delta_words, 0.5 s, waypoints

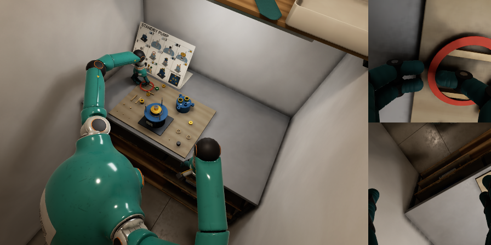R 123 786 296, 0 100 0, -49 0 87, 126, tips 0 -75 146, 12 74 147, -12 74 147. L -170 1129 1079, 1 100 0, 91 -1 -41, 12, tips 0 15 129, 12 -14 130, -12 -14 130. Base. Camera 1145, 9 82 57, 99 -11 0

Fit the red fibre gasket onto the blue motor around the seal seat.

L right 0 close 12t500494500i500509500m500509500 B500500500
